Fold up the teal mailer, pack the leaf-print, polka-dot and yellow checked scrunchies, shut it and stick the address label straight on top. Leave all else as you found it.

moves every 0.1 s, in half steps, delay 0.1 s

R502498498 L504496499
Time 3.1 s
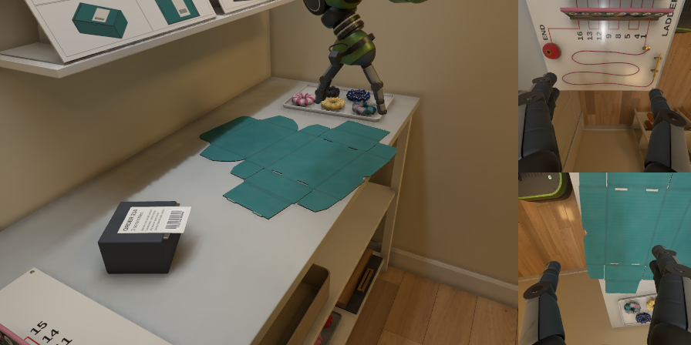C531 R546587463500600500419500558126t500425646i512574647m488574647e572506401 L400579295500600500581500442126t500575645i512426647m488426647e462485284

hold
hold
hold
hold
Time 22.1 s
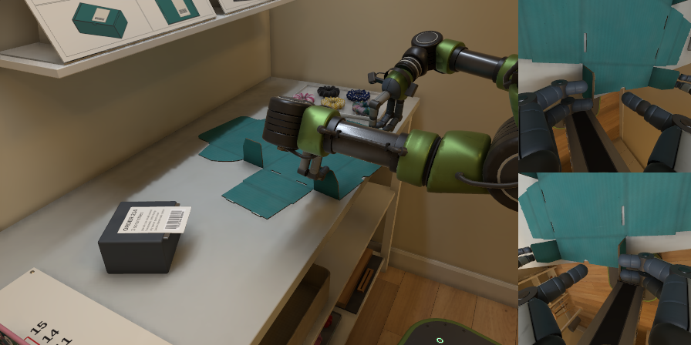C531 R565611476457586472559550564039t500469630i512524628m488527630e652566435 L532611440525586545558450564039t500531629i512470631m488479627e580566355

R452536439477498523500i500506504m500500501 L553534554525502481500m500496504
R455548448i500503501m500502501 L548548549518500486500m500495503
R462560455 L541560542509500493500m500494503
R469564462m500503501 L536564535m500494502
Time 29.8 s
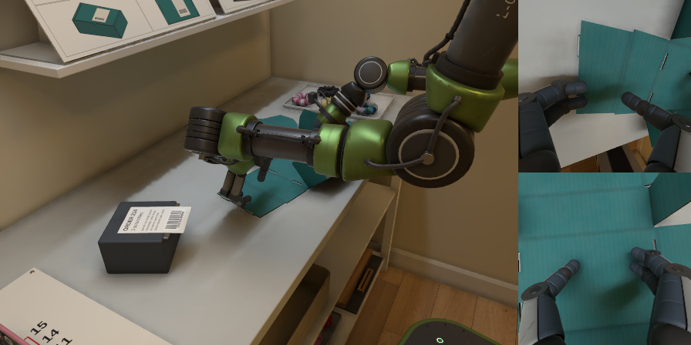C531 R529625483468586540571494570072t500455645i512545647m488544647e640566444 L490624431509595528562472573043t500530630i512470630m488470631e553564369

Rm500503500
hold
hold
Rt500496500m500503500
L498500502
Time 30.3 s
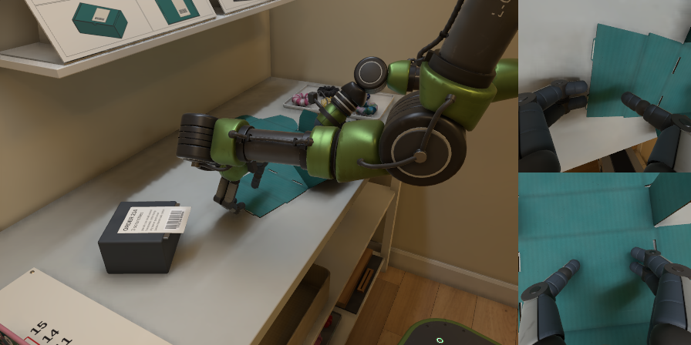C531 R529625483468586540571494570072t500455645i512545647m488544646e640566444 L487625429509596527562473574043t500530630i512470630m488470631e550563369

L487498508500504500500
Rm500504501 L478498513500508500500
L480510515
Rt500496501 L490522513
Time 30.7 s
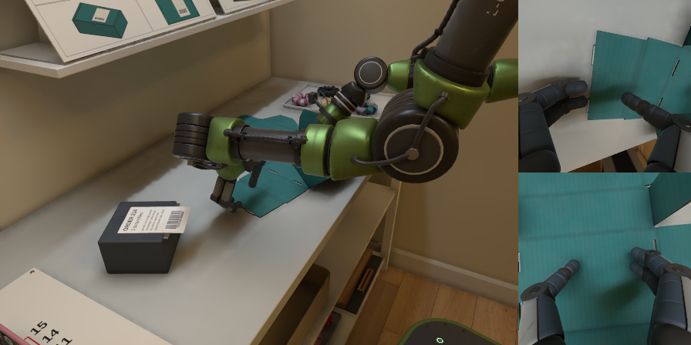C531 R529625483468586540571494570072t500455645i512545647m488544646e640566444 L486625430510596527563473573043t500530630i512470630m488470631e548563370

L499522510
L505514507
L509506511
L514502514
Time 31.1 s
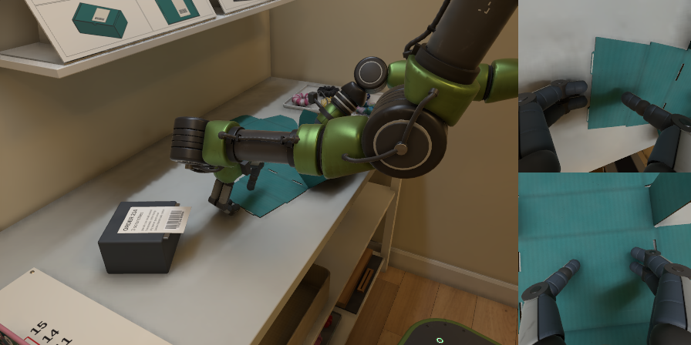C531 R529625483468586540571494570072t500455646i512545647m488544647e640566444 L485628432510596527564473572043t500530630i512470630m488470631e546562371

L513498512
L509492509
L507484505m500501500
Rt500495500 L505474505
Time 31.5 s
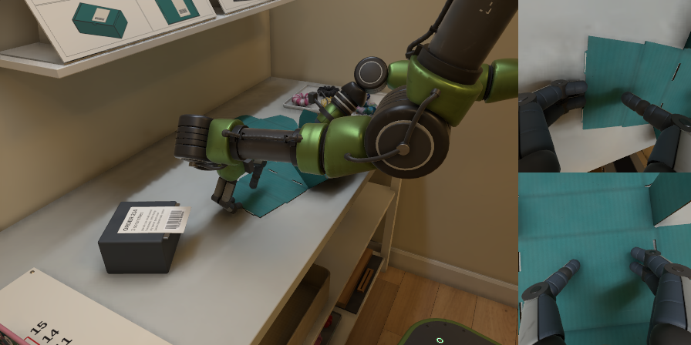C531 R529625483468586540571494570072t500455646i512545647m488544647e640566444 L486628434510596527564473572044t500530630i512470630m488468631e547562371

L511458510504502499500m500504499
L516444514509502493500
L525434524516502486500m500506498
L532432531520504483500m500509498
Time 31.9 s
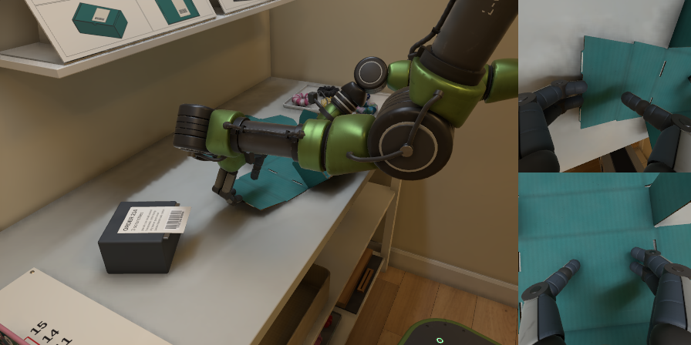C531 R529625483468586540571494570072t500455646i512545647m488544647e640566444 L487622435511595529564471571046t500530630i512470630m488464632e548562371

Rt500494500 L534442531523504481500m500512497
L529460526518502484500m500514497
L506488503507500493500m500514497
L479518477496498503500m500510499
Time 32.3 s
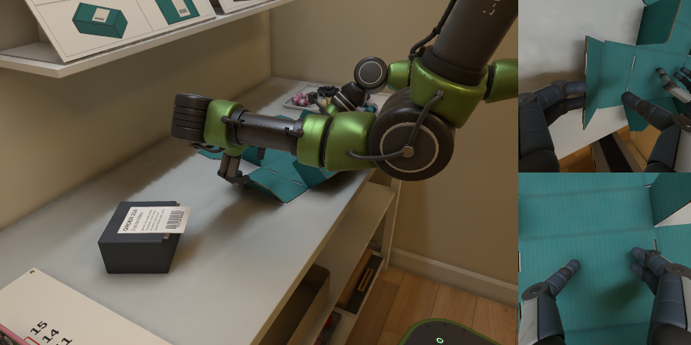C531 R529625483468586540571494570072t500455646i512545647m488544647e640566444 L491613439520591538563459566043t500530630i512470630m488470629e548562371

Rt500494500 L465546463486498512500
L461566460482498516500m500497502
L472574470482498516500m500494502
L484572482484498514500
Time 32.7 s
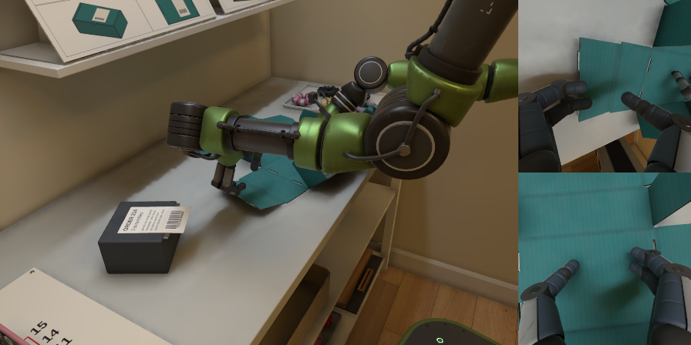C531 R529625483468586540571494570073t500454645i512545647m488544647e640566444 L487619434515594532564466569040t500530630i512470630m488476629e546562371

L500550500491498509500m500496501
L516528516497500504500
Rm500505500 L530506530502500498500
L543492540507502495500
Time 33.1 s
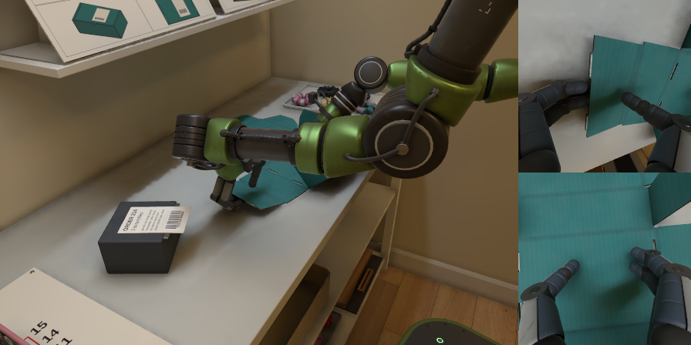C531 R529625483468586540571494570073t500454645i512545647m488544647e640566444 L486627434510596528565472571043t500530630i512470630m488471630e546562371

L545474542509504491500
Rm500505500 L543460540513508490500
Rm500505501 L538446535518508486500
L532438531520508483500
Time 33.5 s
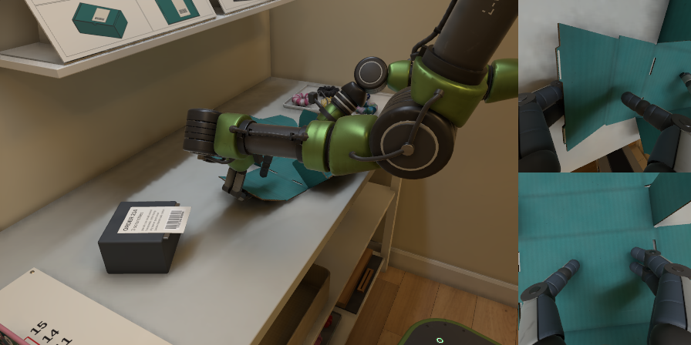C531 R529625483468586540571494570073t500455645i512545647m488544646e640566444 L493624440515594532565466568043t500530630i512470630m488471630e549562372

Rm500505501 L532426531527506481500i500501500
R508520497 L536418533531506482500
L545416540534506486500i500502501
L554418548534506488500
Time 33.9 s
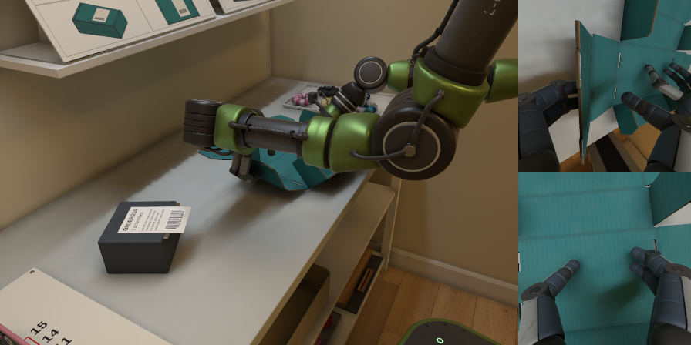C531 R529625483468586540571494570073t500455645i512545647m488544647e640566444 L498612445524587543563452560044t500530630i512469630m488470631e549563372

L561426557534506488500i500502500
L568434562534506490500
L574450568531506492500i500502499
L575466571527506494500i500501500m500502500
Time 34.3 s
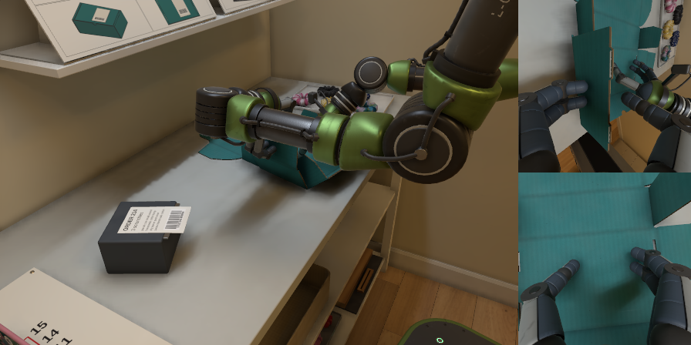C531 R529625483468586540571493570073t500455645i512545647m488544647e640566444 L507601453531576557562439549043t500530630i512471631m488470631e553564371

Rt500494501 L564480561519504494500i500499500
L548486547512502498500t500495500i500504500m500505500
L519474527t500488500i500512500m500512500
L490454513t500488500m500512500
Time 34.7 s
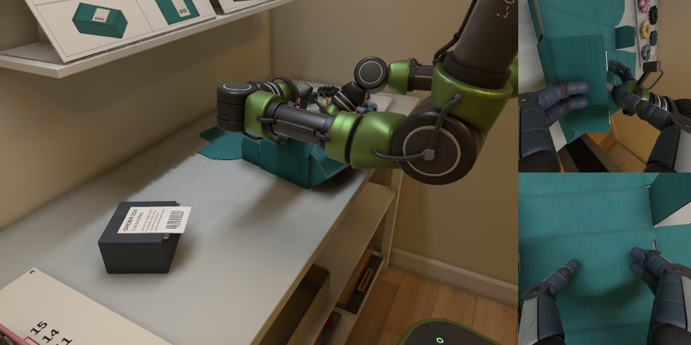C531 R529625483468586540571494570073t500454646i512545647m488545647e640566444 L517597462533570563562433541039t500528630i512472631m488472631e557564371

L466426501i500511500m500512500
Rt500495500 L447416501t500494497i500504498m500504498
L433450521497498508500t500488493i500509496m500509496
L421500550492496517500t500482488i500513493m500512493
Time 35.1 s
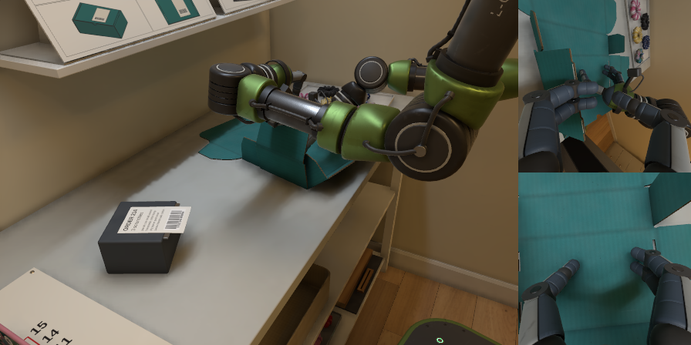C531 R529625483468586540571494570073t500454646i512545647m488545647e640566444 L512587463533569564562433541016t500517629i512484630m488484630e555564372

L411546575489494525500t500486491i500511495m500511495
Rm500504500 L407568589486494528500t500507505i500496503m500497503
L407578592486492530500t500512508i500492505
L407582590486492532500t500512509
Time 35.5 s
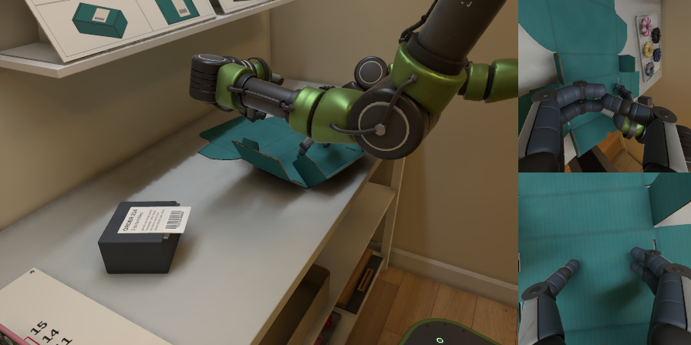C531 R529625483468586540571494570073t500454646i512545647m488545647e640566444 L498593474524576561568442546000t500507624i512491627m488491627e544560380

Rt500495500 L414590587485492534500
Rm500503500 L423600578487490535500
L448612558488490533500
L473614535488490531500
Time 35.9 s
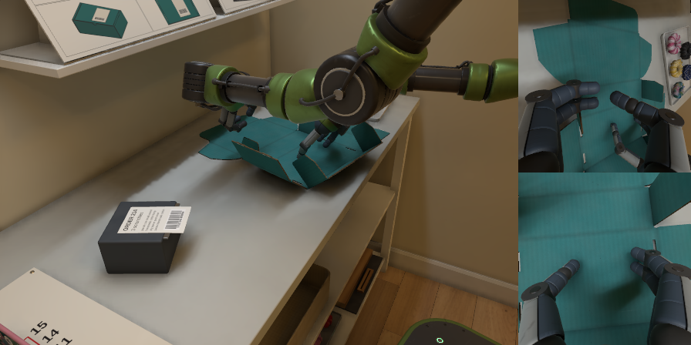C531 R529625483468586540571494570073t500454646i512545647m488545646e640566444 L485607487508583556574457552013t500516630i512486630m488486630e533552392

Rt500495500 L492588515491492523500
hold
hold
Rm500503501
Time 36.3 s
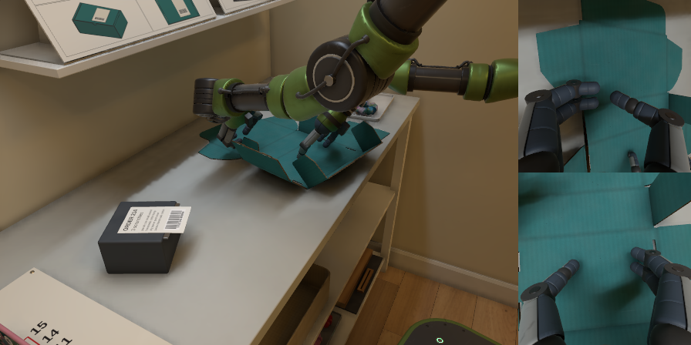C531 R529625484468586540571494570073t500454645i512545647m488545646e640566444 L482620490496585552576468557013t500516630i512486630m488485630e531549397

hold
hold
Rm500502501 L509500491
Rt500496500 L519496482502500500500
L526484475503500504500
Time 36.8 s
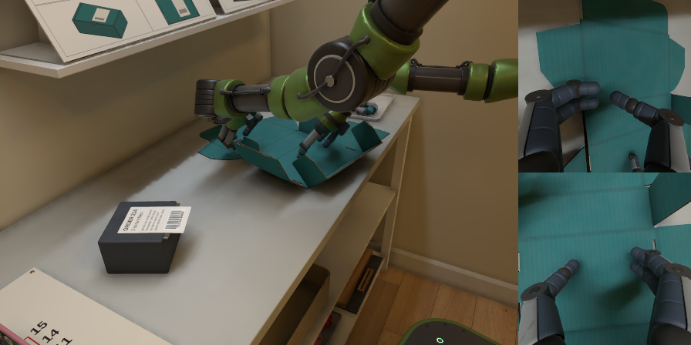C531 R529625483468586540571494570073t500454645i512545647m488545647e640566444 L483620490496585552576469557013t500516630i512486630m488485630e532549396

L528470473507500507500
L530460472509500509500
L534456470511500510500
L537460467511500512500m500501500
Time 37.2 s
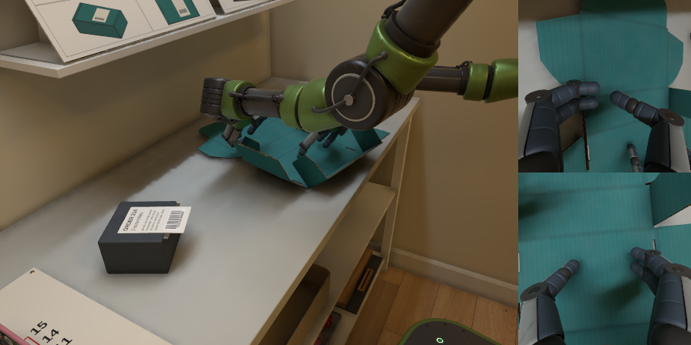C531 R529625483468586540571493570073t500454645i512545647m488545647e640566444 L486617487493584554577470556014t500516630i512486630m488485631e539555390

L541464463511500512500
L543470461511500512500
L546476458511500512500
L546484456511500510500m500503498
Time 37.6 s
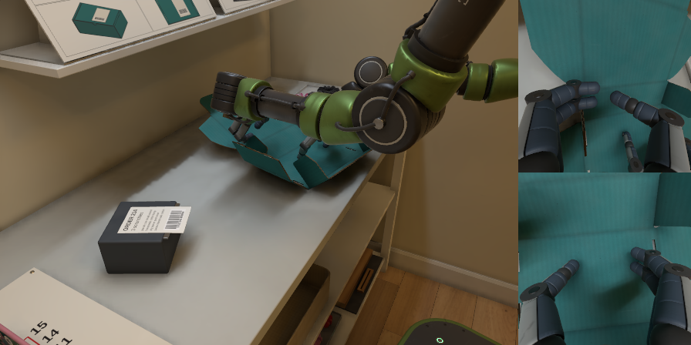C531 R529625483468586540571493571073t500454645i512545647m488545647e640566444 L491611482488580559579471554014t500516630i512486630m488484632e547560382

Rt500497501m500502500 L549494454511498510500m500503498
L549504454511498510500m500503498
R506518499 L548512456511498512500
R508508499m500501500 L548520456511500510500
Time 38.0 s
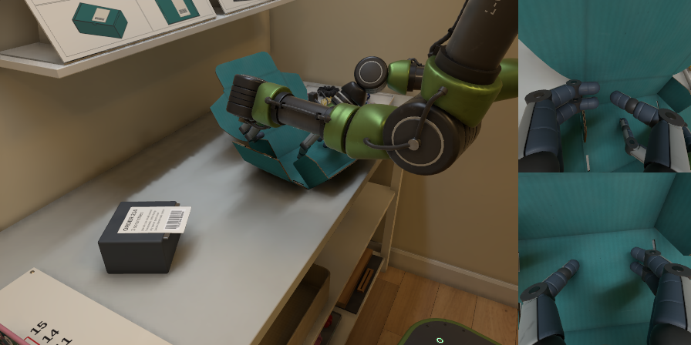C531 R529625483468586540571494571073t500454645i512545647m488545647e640566444 L498608476484575564581473553013t500516630i512486630m488486630e557564374

R506498499 L544526459511500510500
R506486499 L534526470m500498502
R506472497t500502497i500496495m500496496
R516454498500498498500t500510489i500488485m500488486 L511514491504500501500m500495504
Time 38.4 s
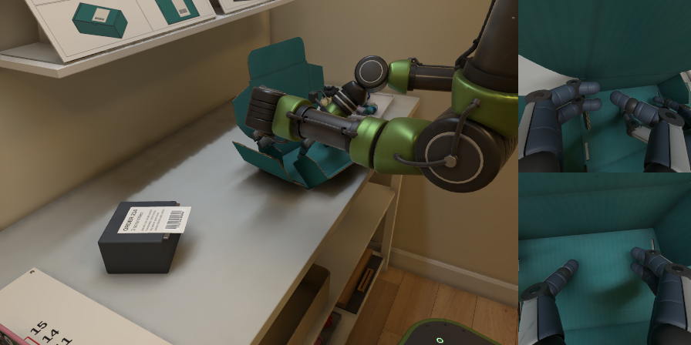C531 R530625483469586540571493570076t500452646i512545647m488545647e640566444 L504610470479571567582475551011t500516630i512486630m488490627e565566366

R526442499498498500500t500511488i500488485m500487485 L504510497m500493505
R537434497484496502500t500513487i500489489m500489488 Lm500492505
R539430493471494502500t500512491i500490495m500490494 Lm500491505
R538434489459490505500t500512495i500490499m500490498 Lm500491506
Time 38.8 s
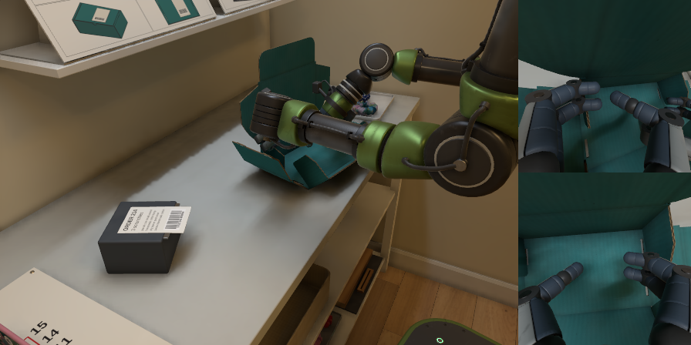C531 R533617483469587538570494571051t500464635i512531632m488532632e643566443 L505611469479570568582475551011t500516630i512486630m488490628e566566365

R534438486453488506500t500510498i500487500m500487500 Lm500491506
R532442486451488506500t500513500i500489500m500488500 Lm500491506
R534444486449488505500t500503499i500498499m500498499 Lm500491505
R548452490453488504500t500510495i500494497m500494497 Lm500490505
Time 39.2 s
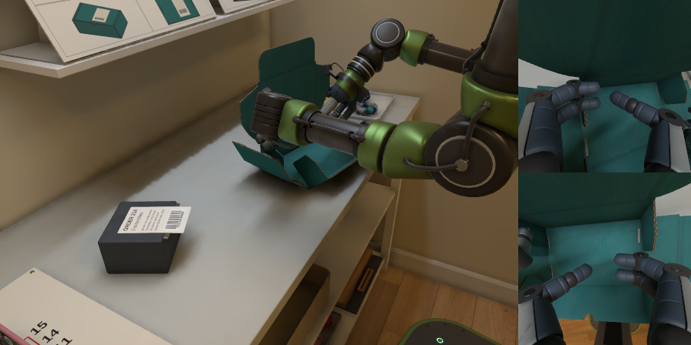C531 R538607481465592516566512574025t500477630i512519631m488519631e644566443 L505610469479570568582475551012t500516630i512486630m488488630e567566365

R563464494457490504500t500503500i500499500m500499500
R579482498471492502500t500509496i500493498m500493498
R583500501482496502500t500500502i500499501m500499501 Lm500490505
R566518501t500503499i500497499m500497499
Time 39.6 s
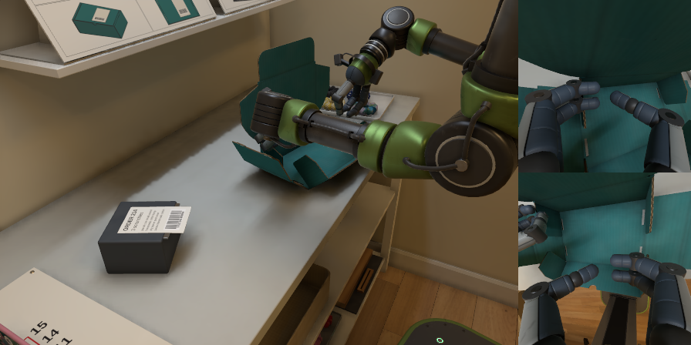C531 R546601479462592493561531573014t500484628i512515630m488515630e645566443 L505610469479570568582475551012t500516630i512486630m488487630e567566365

R544530500t500508496i500493497m500493497 Lm500490506
R520530499t500499502i500501501m500501501
R508526501
R499520504
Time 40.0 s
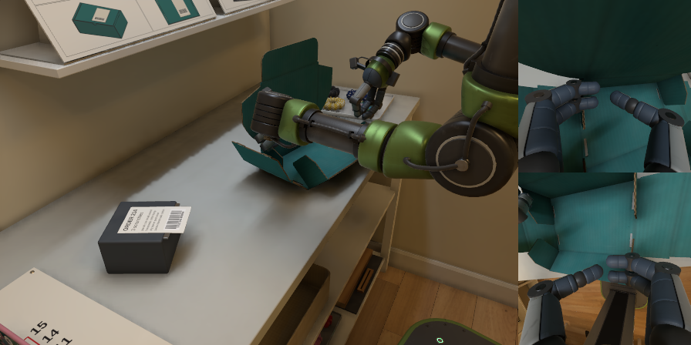C531 R555604479462592489561534572003t500490626i512510628m488510628e649566439 L505610469479570568582475551013t500516630i512486630m488485631e567566365

R493516507
R481512518
R472512527
R465516536 Lm500493504
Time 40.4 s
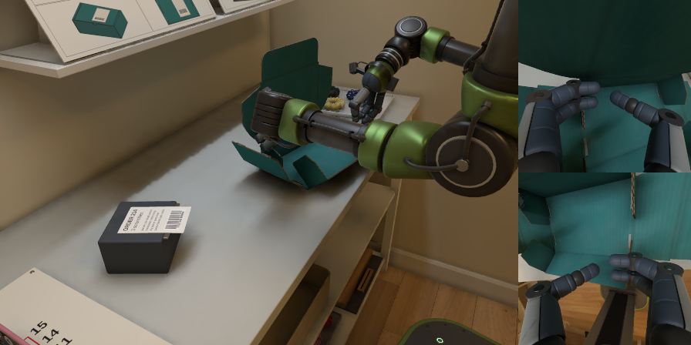C531 R554607480462592489561534572012t500485630i512514630m488514630e649566440 L505610469478570568582475551014t500516630i512486630m488485631e567566365

R460520539
R458526539m500502502
R458532539 Lm500494504
R463536535498500498500m500503503
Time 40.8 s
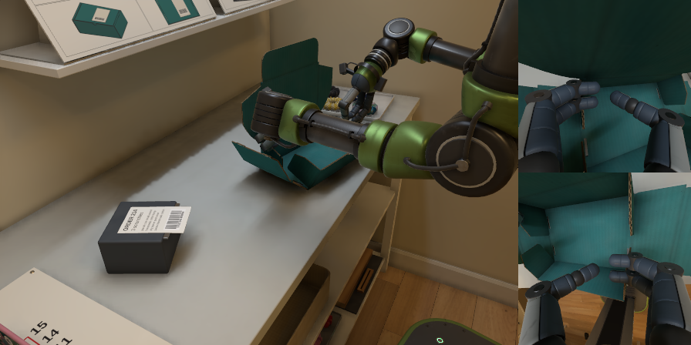C531 R549609485462592489561533572011t500485630i512514630m488512629e643566445 L505610468478570568582475551014t500516630i512486630m488485631e567566365

R466536530495500495500m500504503
R471532518495500493500
R477526507495500495500m500504503 L500510502
R486520500m500504502 L501500504m500493503
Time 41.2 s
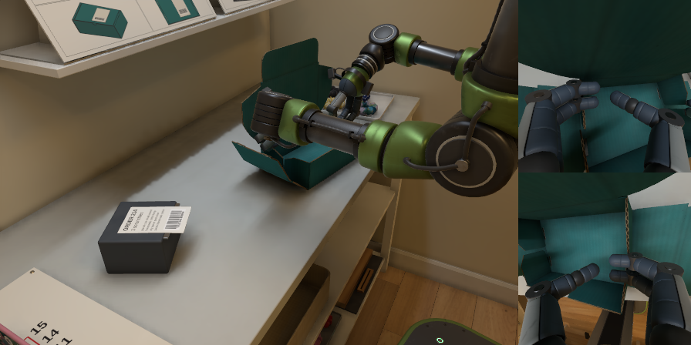C531 R543614490464593487561533572012t500485630i512514630m488513630e637565451 L505610469478570568582475551013t500516630i512486630m488486631e567566365

L505484507
R496512497498500500500i500503502m500504502 L507456507m500494503
Ri500504503 L508430503t500504500i500496500m500493501
Ri500506504 L498418482501498494500t500513500i500487501m500491498
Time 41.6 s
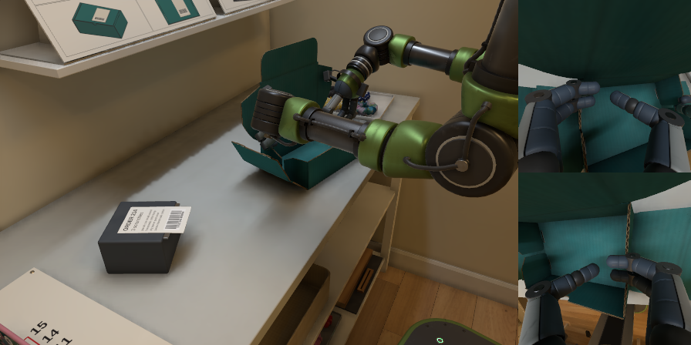C531 R542615490466593487562533571011t500485630i512511628m488514631e635565452 L506608469479570568582475551016t500516630i512486630m488480634e567566365

L487422458500498488500t500520504i500479505m500485501
Ri500508505 L474432438500496484500t500518505i500482505m500487502
L463438430499496480500i500488504
Ri500509506 L455448425499496478500
